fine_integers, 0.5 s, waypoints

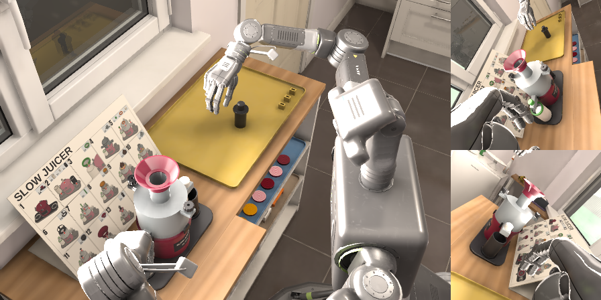R 406 -358 1014, 13 28 -95, 45 84 30, 44, tips 15 17 124, 23 76 125, 7 76 125, -10 40 66, -21 39 59. L 460 260 1154, 0 -1 -100, -20 98 0, 32, tips 15 -23 124, 24 -70 125, 6 -70 125, -10 -40 66, -22 -39 59. Base. Camera 261 667 1957, 8 -67 -74, -99 -13 0
40585,-35837,101385,7418,29569,4664,4411,1462,1715,12426,2331,7626,12521,675,7625,12493,-1021,4042,6575,-2114,3935,5930,46022,25956,115377,3090,-31238,82,3158,1498,-2340,12411,2393,-6992,12516,637,-7003,12487,-1002,-4016,6603,-2167,-3936,5949,0,0,0

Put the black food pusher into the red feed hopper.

35831,-50403,93670,8209,30279,-42,4366,1468,1797,12422,2325,7576,12507,669,7582,12485,-1027,4038,6575,-2151,3936,5870,45984,25902,115408,3090,-31238,75,3202,1484,-2349,12411,2394,-6987,12518,639,-7001,12486,-1008,-4017,6615,-2096,-3936,5881,2,1,2
